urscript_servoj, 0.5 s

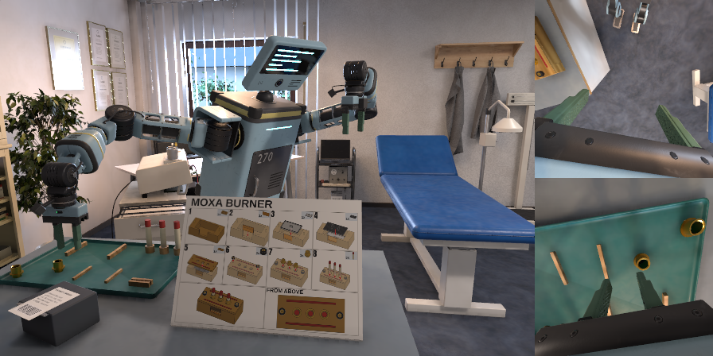R joints 87 131 -105 76 -68 65 -3, -44 -784 88, -1 0 -100, -85 -52 1, 41. L joints 121 18 -69 91 105 -114 79, 428 60 374, 0 0 -100, 0 100 0, 110. Torso joints 478. Base. Camera 1073 -1267 512, -61 77 -21, 79 62 -1
servoj([1.5127, 2.2809, -1.8401, 1.3216, -1.1929, 1.1358, -0.0504]) # right
rq_move(159) # right
servoj([2.1049, 0.3099, -1.1988, 1.5939, 1.8363, -1.9972, 1.3862]) # left
rq_move(0) # left
set_torso([0.478])
set_base([0.000, 0.000, 0.0000])

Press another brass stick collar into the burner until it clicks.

servoj([1.6069, 2.2239, -1.9325, 1.1233, -1.1760, 1.1525, -0.1861]) # right
servoj([2.1042, 0.3094, -1.1997, 1.5932, 1.8363, -1.9977, 1.3863]) # left
set_base([0.000, 0.000, 0.0002])
